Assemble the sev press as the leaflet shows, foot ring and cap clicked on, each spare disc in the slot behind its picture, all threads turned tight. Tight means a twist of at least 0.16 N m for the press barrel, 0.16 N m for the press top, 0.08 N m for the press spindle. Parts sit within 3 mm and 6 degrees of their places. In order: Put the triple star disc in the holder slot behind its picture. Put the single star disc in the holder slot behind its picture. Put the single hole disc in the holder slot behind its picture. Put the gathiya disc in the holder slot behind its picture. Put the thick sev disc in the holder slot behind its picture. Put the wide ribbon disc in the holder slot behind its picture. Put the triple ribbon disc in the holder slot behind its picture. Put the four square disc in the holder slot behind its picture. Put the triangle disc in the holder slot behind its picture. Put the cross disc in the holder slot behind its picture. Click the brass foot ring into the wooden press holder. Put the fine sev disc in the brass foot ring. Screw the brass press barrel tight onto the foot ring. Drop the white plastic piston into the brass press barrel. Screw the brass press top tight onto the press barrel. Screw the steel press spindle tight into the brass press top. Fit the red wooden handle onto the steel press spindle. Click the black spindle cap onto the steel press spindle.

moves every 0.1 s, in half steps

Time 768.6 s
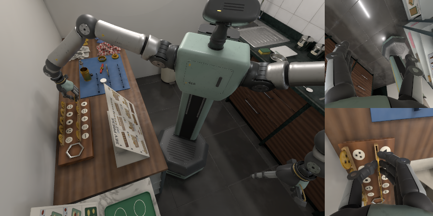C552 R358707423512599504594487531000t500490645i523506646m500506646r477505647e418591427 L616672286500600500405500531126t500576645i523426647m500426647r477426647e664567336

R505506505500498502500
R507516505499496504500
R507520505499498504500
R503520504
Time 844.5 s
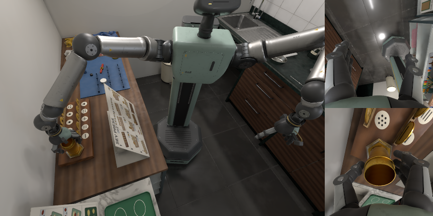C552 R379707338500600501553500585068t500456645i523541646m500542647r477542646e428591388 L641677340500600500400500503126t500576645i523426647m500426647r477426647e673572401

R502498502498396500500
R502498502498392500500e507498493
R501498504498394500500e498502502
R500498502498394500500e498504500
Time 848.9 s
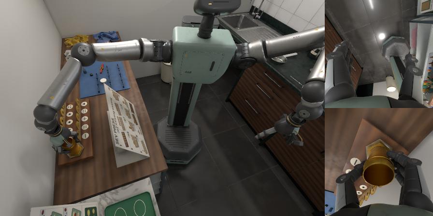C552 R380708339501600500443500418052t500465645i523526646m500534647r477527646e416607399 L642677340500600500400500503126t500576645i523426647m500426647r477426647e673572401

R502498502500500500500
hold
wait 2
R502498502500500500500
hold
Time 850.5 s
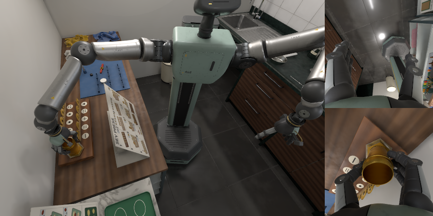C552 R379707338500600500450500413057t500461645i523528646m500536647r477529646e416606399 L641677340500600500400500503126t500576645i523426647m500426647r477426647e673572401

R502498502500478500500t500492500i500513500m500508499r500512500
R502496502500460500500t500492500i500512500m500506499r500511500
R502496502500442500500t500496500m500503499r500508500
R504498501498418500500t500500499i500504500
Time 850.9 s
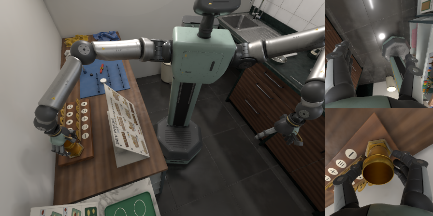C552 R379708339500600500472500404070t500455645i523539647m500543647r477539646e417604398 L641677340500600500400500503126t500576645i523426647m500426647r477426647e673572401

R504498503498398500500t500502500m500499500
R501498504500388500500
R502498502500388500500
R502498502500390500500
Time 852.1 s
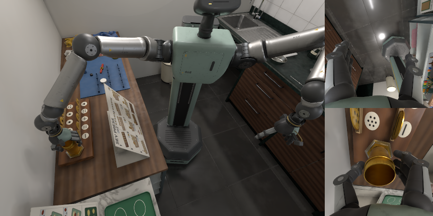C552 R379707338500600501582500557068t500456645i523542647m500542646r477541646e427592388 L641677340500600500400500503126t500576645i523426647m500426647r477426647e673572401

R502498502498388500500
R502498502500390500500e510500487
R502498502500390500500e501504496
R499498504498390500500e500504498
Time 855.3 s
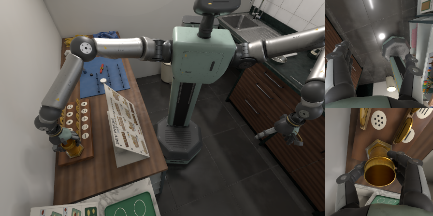C552 R379708339500600500570500572052t500466645i523528646m500536647r477530647e420599395 L641677340500600500400500503126t500576645i523426647m500426647r477426647e673572401

R502496500500604500500
R502496500500604500500
R502496500500606500500
R502496498500602500500
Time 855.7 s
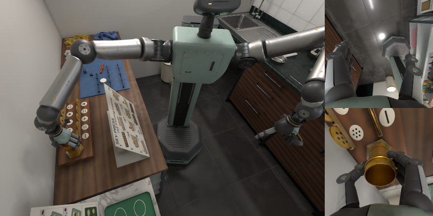C552 R379708339500600500600500490052t500466645i523528646m500536647r477530647e417603398 L641677340500600500400500503126t500576645i523426647m500426647r477426647e673572401

R500496498500604500500
R500496498500604502500
R500496498502606502500m500487498r500496499e501510494
R500496498500604500500
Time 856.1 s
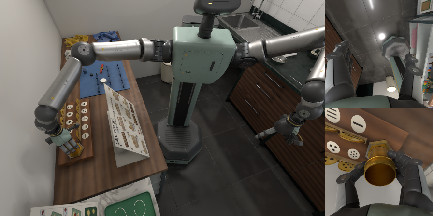C552 R380708339500600501562500422052t500466645i523528646m500536647r477529647e416607399 L641677340500600500400500503126t500576645i523426647m500426647r477426647e673572401

R501496496500602500500e503502494
R498496498500604500500e505496491
R498496498500604502500e505494491
R498496498500602502500
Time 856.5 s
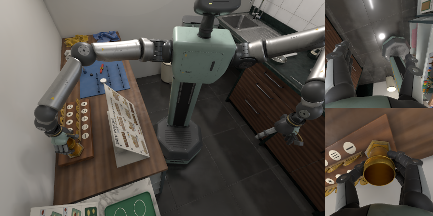C552 R380708339501600500498500400052t500465645i523528646m500535647r477528646e416607399 L642677340500600500400500503126t500576645i523426647m500426647r477426647e673572401

R498496498500582500500m500490498r500499500e503502494
R498496500500560500500
R498496500500532502500
hold
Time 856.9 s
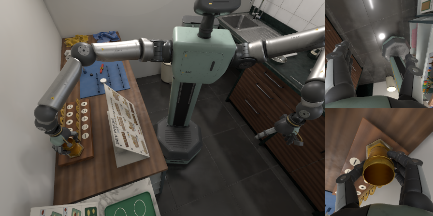C552 R380708339501600500445500416052t500465645i523527646m500534647r477527646e416607399 L642677340500600500400500503126t500576645i523426647m500426647r477426647e673572401

R498496500500500500500
hold
hold
R502498502500500500500
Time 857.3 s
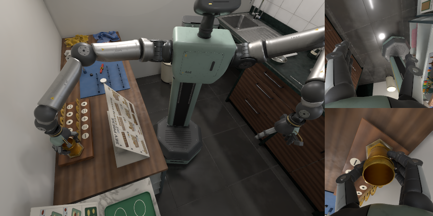C552 R380708339501600500443500418052t500465645i523527646m500534647r477527646e416607399 L642677340500600500400500503126t500576645i523426647m500426647r477426647e673572401

hold
R500498502
hold
R502498502500500500500
hold
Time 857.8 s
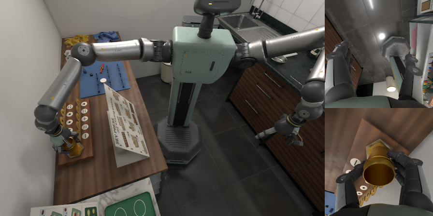C552 R380708339501600500443500418052t500465645i523527646m500535647r477528646e416607399 L641677340500600500400500503126t500576645i523426647m500426647r477426647e673572401

hold
hold
hold
R500496500500496500500t500505499i500499500m500495499r500500499
R498494500500492502500t500499500i500501500m500500501r500501500
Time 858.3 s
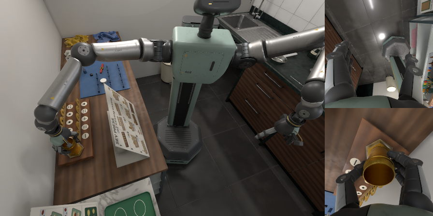C552 R380708339501600500444500417053t500464645i523527646m500535647r477528646e416607399 L641677340500600500400500503126t500576645i523426647m500426647r477426647e673572401

R498496500500492502500m500501500e508490487
R498496500500492500500m500501500
R500496500500492500500t500501500i500502500m500502500r500502500
R500498502500490500500t500500499i500502500m500502500r500502500
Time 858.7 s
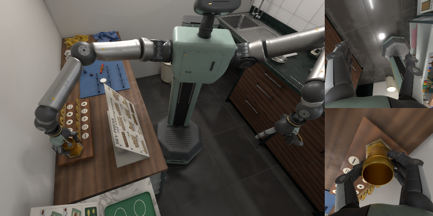C552 R379708338500600500449500414057t500462645i523529646m500536647r477529646e417606398 L641677340500600500400500503126t500576645i523426647m500426647r477426647e673572401

R500496502500486500500t500496500i500506500m500505500r500506500
R502496502500478500500t500492500i500512501m500508500r500512501
R502498502500460500500t500492500m500506500
R502498502500442500500t500496499i500508500m500503499
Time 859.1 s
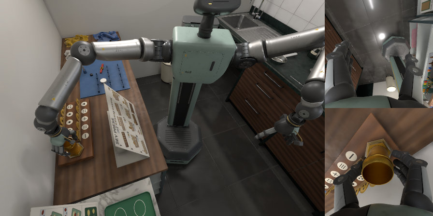C552 R379708338500600500466500406069t500456645i523538647m500542647r477539647e417605398 L641677340500600500400500503126t500576645i523426647m500426647r477426647e673572401

R504498501498420500500t500500499m500500499
R504498501498408500500t500502500
R502498502500400500500m500499500
R502496502500398500500
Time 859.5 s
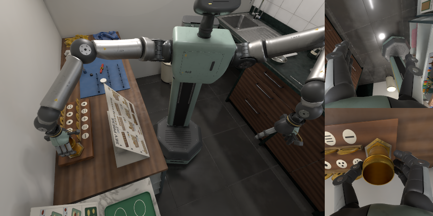C552 R379708338500600501541500409069t500456645i523542646m500542646r477541647e419601396 L641677340500600500400500503126t500576645i523426647m500426647r477426647e673572401

R502496502498400500500
R502498502498402500500
R502498502498400500500
R502498502500398500500
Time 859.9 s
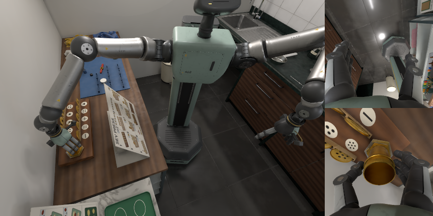C552 R379708338501600500593500463068t500456645i523542646m500542646r477541647e422597394 L641677340500600500400500503126t500576645i523426647m500426647r477426647e673572401

R502498502500400502500
R501498504498404500500
R502498502498420500500
R502498502498440500500
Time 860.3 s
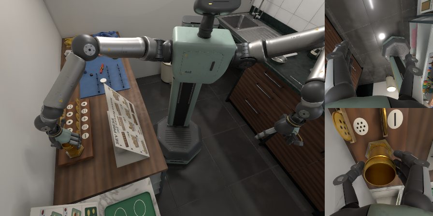C552 R379708338500600500596500528068t500456645i523542646m500542646r477541647e425594390 L641677340500600500400500503126t500576645i523426647m500426647r477426647e673572401

R502498502500468500500
hold
hold
hold
R502496502500502500500t500504500i500496500m500496500r500497499
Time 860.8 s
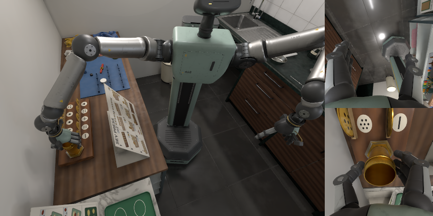C552 R379708338500600501593500536068t500456645i523542646m500542646r477541647e426593390 L641677340500600500400500503126t500576645i523426647m500426647r477426647e673572401

R502496502500506500500t500507500i500493500m500493500r500493499
R500496502500508500500t500510500i500490500m500490500r500490500
R500498502500508500500t500511500i500489500m500489500r500489500
R502498502500510502500t500501500i500501500m500499500r500501500
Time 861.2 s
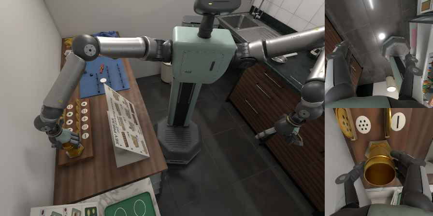C552 R379708338500600501595499532054t500464645i523533646m500536647r477532647e426593390 L641677340500600500400500503126t500576645i523426647m500426647r477426647e673572401

R500498502498514502500t500501500i500502500m500498500r500502500
R500498502498526500500t500505499i500501500m500496499r500501500
R502498502500544500500t500509498i500497499m500494499r500497499
R502498502502568500500
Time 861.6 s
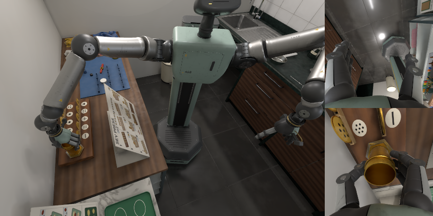C552 R379708338500600500599500511053t500466645i523533646m500537647r477532646e424594391 L641677340500600500400500503126t500576645i523426647m500426647r477426647e673572401

R502498502500586500500t500510498i500494499m500490499r500494499
R502496502500594500500
R502496500500598500500t500510498i500496500m500489499
R502496500500598500500
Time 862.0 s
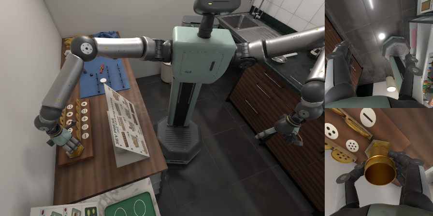C552 R379708339500600500588500453052t500466644i523530646m500536647r477529646e421598395 L641677340500600500400500503126t500576645i523426647m500426647r477426647e673572401

R502496500500596500500t500511498r500498500
R500496498500596500500
R500496498500598500500
R500496498502598500500
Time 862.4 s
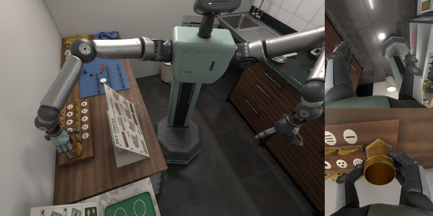C552 R379708339501600500524500403052t500466645i523529646m500536647r477528646e418602397 L641677340500600500400500503126t500576645i523426647m500426647r477426647e673572401

R500496498502596500500
R500496498500596502500
R498496498500594502500
R498496498500578500500
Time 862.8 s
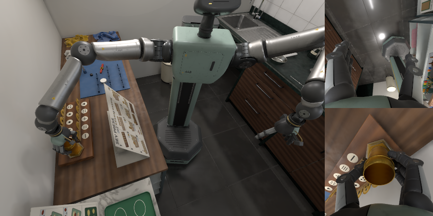C552 R380708339500600500453500412052t500465645i523528646m500535647r477527646e416606399 L642677340500600500400500503126t500576645i523426647m500426647r477426647e673572401

R498496498500558500500
R498496500500532502500
hold
hold
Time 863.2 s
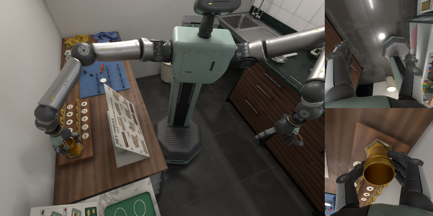C552 R380708339500600500430500429052t500465645i523528646m500535647r477527646e416607399 L642677340500600500400500503126t500576645i523426647m500426647r477426647e673572401

R502498502500500500500
hold
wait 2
R502498502500500500500
hold
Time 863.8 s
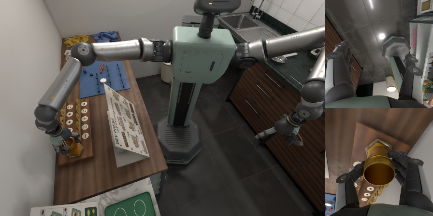C552 R380709339500600500429500429052t500465645i523528646m500535647r477527646e415607400 L641677340500600500400500503126t500576645i523426647m500426647r477426647e673572401

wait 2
Rm500491499
R498496500500496500500t500506499i500499500m500496499
R496496499500492500500t500499500i500501500m500499500r500501500
R498496500500492500500m500501500e508492487
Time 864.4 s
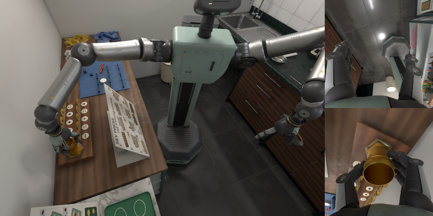C552 R380708339500600500432500427054t500464645i523528646m500535647r477527646e416607399 L641677340500600500400500503126t500576645i523426647m500426647r477426647e673572401

R498496500500492500500e508490489
R500496500500492500500t500501500i500502500m500502500r500502500e505496493
R500498502500492500500t500500499i500502500m500503500r500502500e505496495
R500498502500486500500t500496500i500506500m500506500r500506500e505496495
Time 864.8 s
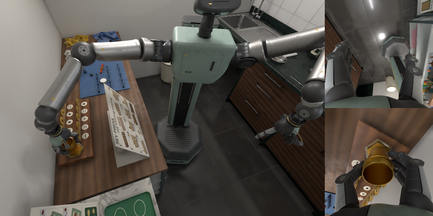C552 R379708339500600500436500423057t500462645i523530646m500537647r477529646e417606398 L641677340500600500400500503126t500576645i523426647m500426647r477426647e673572401

R500496502500478500500t500492500i500511501m500508500r500512501
R502498502500460500500t500492500m500505500
R502498500498442500500t500496500m500502500
R502498502498420500500t500500499i500503500m500499500r500504500
